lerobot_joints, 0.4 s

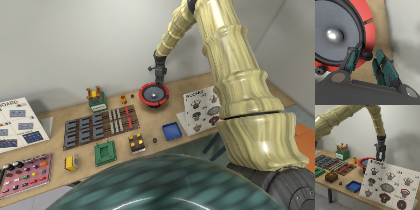R joints 115 12 7 80 -20 -36 133, 858 -300 132, 1 0 -100, 82 -57 1, 40. Torso joints 784. Base. Head -19 52. Camera 122 -26 845, 58 -20 -79, -33 -94 0
{"j1.pos": 114.7, "j2.pos": 12.4, "j3.pos": 7.0, "j4.pos": 80.2, "j5.pos": -20.1, "j6.pos": -35.7, "j7.pos": 133.0, "grip.pos": 36, "t1.pos": 784.1, "forward.pos": 0.0, "left.pos": 0.0, "turn_left.pos": 0.0, "pan.pos": -19.2, "tilt.pos": 52.0}

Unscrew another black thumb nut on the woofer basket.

{"j1.pos": 114.6, "j2.pos": 12.4, "j3.pos": 6.9, "j4.pos": 80.3, "j5.pos": -20.0, "j6.pos": -35.5, "j7.pos": 132.9, "grip.pos": 13, "t1.pos": 784.1, "forward.pos": 0.0, "left.pos": 0.0, "turn_left.pos": 0.0, "pan.pos": -19.1, "tilt.pos": 52.0}
